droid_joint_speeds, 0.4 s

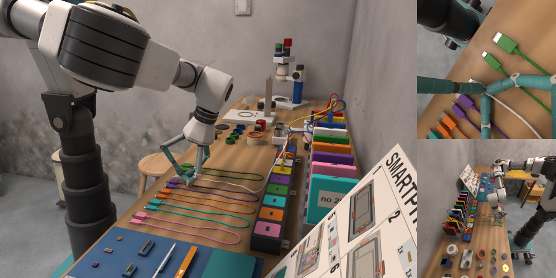R joints 81 31 -107 120 91 -77 85, 344 -41 -17, -33 -2 -94, 94 5 -34, 7, tips 0 -11 165, 6 3 167, -10 5 166. Torso joints 377. Base. Camera 611 -766 409, -23 90 -36, 97 25 -1

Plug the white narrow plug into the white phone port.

[0.02, 0.01, 0.02, 0.03, 0.03, -0.02, 0.01, 1.00, 0.000, 0.005, -0.006, -0.008, -0.005, -0.005, 0.009, -0.004, -0.007, 0.000, 0.000, 0.000, 0.000]
